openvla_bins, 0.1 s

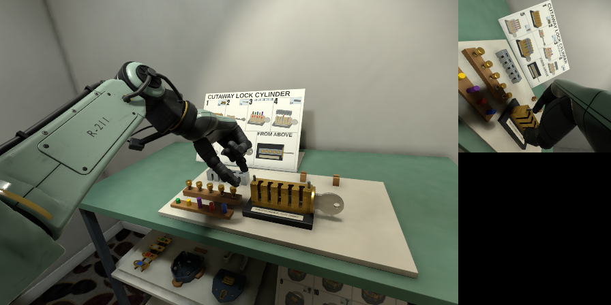R 20 43 484, 58 80 15, 39 -43 81, 23, tips 19 26 149, 20 83 150, 8 52 90, -13 49 80. Camera 358, -10 -93 -36

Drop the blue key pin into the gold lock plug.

120 134 132 128 129 128 42 127 126 129 127 135 130 129 128 130 128 127 130
